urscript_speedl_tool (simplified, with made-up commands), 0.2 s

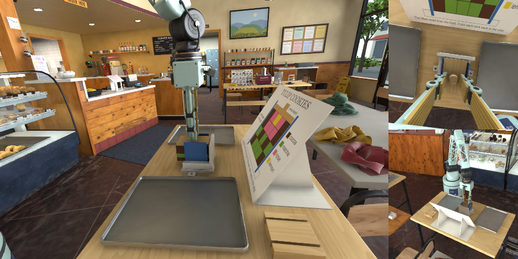R -17 235 647, 0 100 0, -15 0 -99, 38. Base. Camera 367, -2 33 94, 100 5 0

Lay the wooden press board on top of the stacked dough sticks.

speedl(in_tool([-0.016, 0.003, -0.125, 0.00, 0.00, 0.00]), a=5)
rq_move(142)
set_base([0.000, 0.000, 0.00])
